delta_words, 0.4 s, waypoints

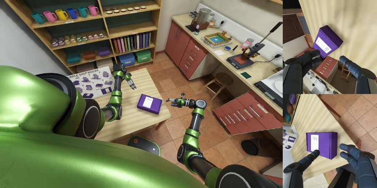R 257 770 359, -46 81 35, 82 55 -18, 51, tips 0 -35 145, 12 33 147, -12 34 146. L -71 749 521, 50 77 -39, -12 51 85, 49, tips 0 34 145, 12 -33 146, -12 -33 147. Base. Camera 1747, 0 87 50, 100 0 0

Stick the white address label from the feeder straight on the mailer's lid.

done
